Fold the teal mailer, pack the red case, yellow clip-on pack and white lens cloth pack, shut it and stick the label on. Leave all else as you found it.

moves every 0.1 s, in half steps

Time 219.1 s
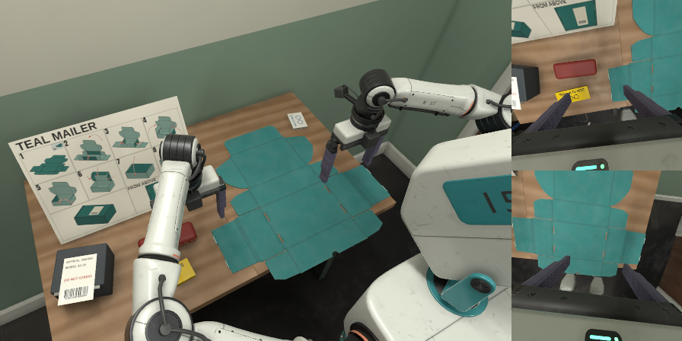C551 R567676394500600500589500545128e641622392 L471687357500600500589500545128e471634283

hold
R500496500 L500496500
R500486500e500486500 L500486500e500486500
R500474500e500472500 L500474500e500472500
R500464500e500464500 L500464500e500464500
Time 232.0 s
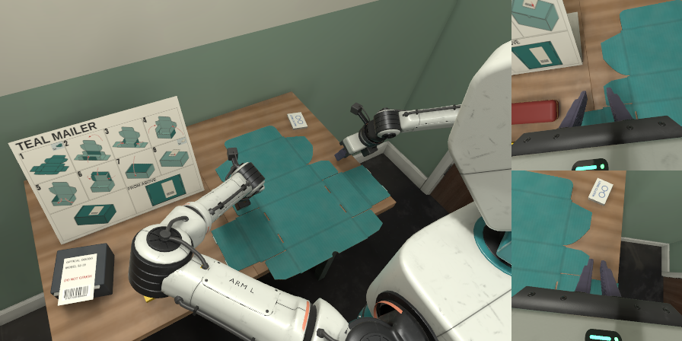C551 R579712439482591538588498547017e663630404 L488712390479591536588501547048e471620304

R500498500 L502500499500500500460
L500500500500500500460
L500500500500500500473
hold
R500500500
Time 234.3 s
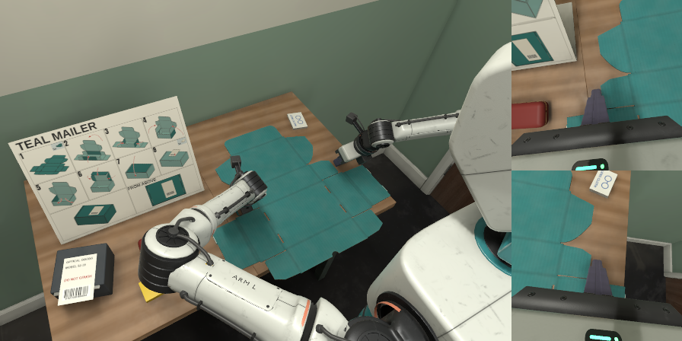C551 R578720439482591538588497547000e660635404 L490720391478590537588502547000e473626308

R483502493 L511500506
R486502493
hold
R489496494 L507494505
R492488494 L505488503
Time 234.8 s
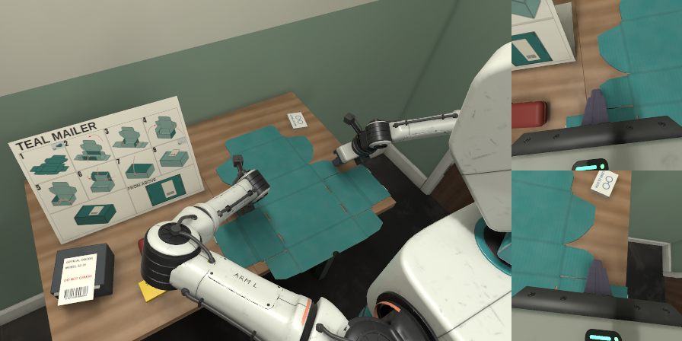C551 R577720438483591539588496547000e659635404 L491720392477591536588503548000e473625309

R490478495498498504500 L507480505502502496500e498484494
R489474494497498505500 L508476503503502495500
R489474494494498511500 L510474505505502490500
R488476492492498515500 L511474506507500486500
R486474493492500518500 L514474507511500482500
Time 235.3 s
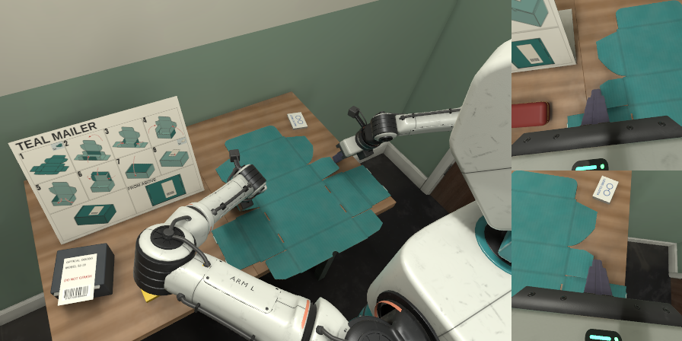C551 R576715438479591536588502547000e663633404 L491715392482591538588498547000e471622305

R489478494490500519500 L510478505513502481500
R503496500490500519500 L497496497510502481500
R515518508490500519500 L484518490508500482500
R518534511492500518500 L481534490510500484500
R514540507492500515500 L486540493510500484500
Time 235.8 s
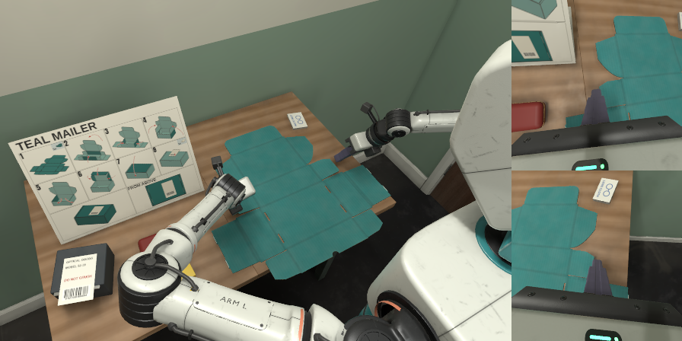C551 R577715438463589528586521546000e673636401 L490714392497589546586479546000e467626295

R500526500492500512500 L497526500508500488500
R490506495494500511500 L510506505505500490500
R486486493492500515500e513496497 L514486507508500485500
R488472492489500521500e522492494 L515472508511500479500e493494477
R479462489489498523500 L522464510513500475500
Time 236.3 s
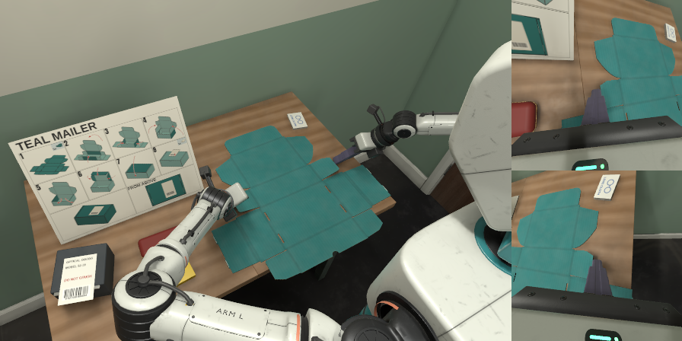C551 R576717438451585521582536544000e678637399 L491717392509584553582463544000e466628289

R473462484489498523500 L529462515511500477500
R463468479492500515500 L536468519507500486500
R460476479 L540474521
R455482476502500496500 L545480524498502504500
R449488473506500489500 L549488526495500510500
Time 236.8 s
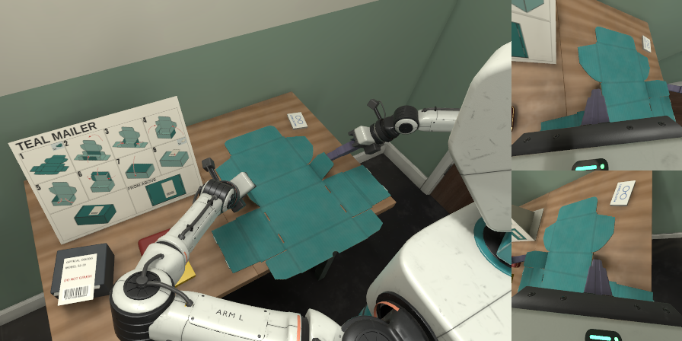C551 R568708434441579516577549541000e676637400 L499708396519579558577451541000e466627291

R445498471508500488500 L555498529494500511500
R444508470506500489500e435496517 L558508529494500511500e523490568
R445522471505500490500 L555522529494500511500
R449532473503500492500 L551532527497500508500
R460542476 L541540522498500504500
